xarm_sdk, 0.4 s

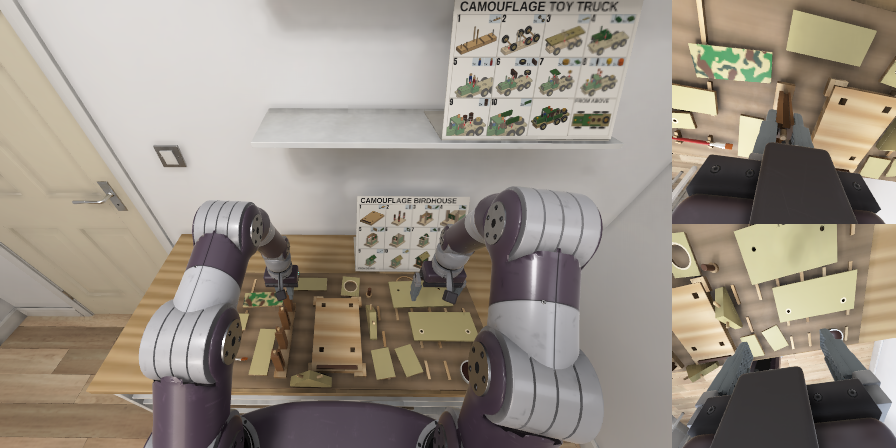R 421 -259 220, 0 0 -100, 0 -100 0, 94. L 478 169 121, 0 0 -100, 1 -100 0, 21. Base. Camera 26 1 861, 73 1 -69, 2 -100 0
right.set_servo_cartesian([420.7, -259.1, 220.5, 180.0, -0.1, 0.0])
right.set_gripper_position(850)
left.set_servo_cartesian([477.7, 168.9, 120.9, -179.9, 0.0, 0.8])
left.set_gripper_position(193)
base.move(0.0, 0.0, 0.0)

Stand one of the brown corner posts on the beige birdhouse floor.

right.set_servo_cartesian([420.7, -259.1, 220.5, 180.0, -0.2, 0.0])
left.set_servo_cartesian([478.9, 159.5, 151.8, -179.9, -0.2, 4.9])
left.set_gripper_position(0)
base.move(-0.1, 0.0, 0.0)
